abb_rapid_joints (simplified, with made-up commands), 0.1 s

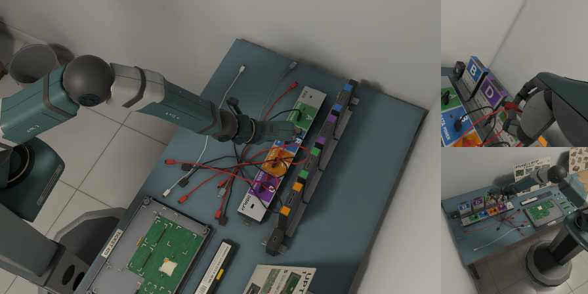R joints 60 53 90 -15 13, 436 -596 203, 25 -17 -95, 33 -91 25, 3, tips 18 34 106, 19 58 108, 6 45 63. Torso joints 768. Base. Camera -181 -760 1431, 39 23 -89, 39 -92 -7
MoveAbsJ [59.6,52.6,90.0,-15.0,12.5], v10, fine, tool0;
g_MoveTo 2.9;
Set_thumb [18.0,33.5,106.5];
Set_index [18.8,58.0,107.9];
Set_middle [6.1,44.8,62.8];
Set_torso [768.5];
Set_base [0.0,0.0,0.0];

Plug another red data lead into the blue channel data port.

MoveAbsJ [58.8,52.8,89.1,-14.6,3.5], v40, fine, tool0;
g_MoveTo 0.0;
Set_thumb [18.5,38.3,104.5];
Set_index [19.4,53.0,105.0];
Set_middle [6.1,44.6,63.1];
Set_base [-0.1,0.0,0.0];
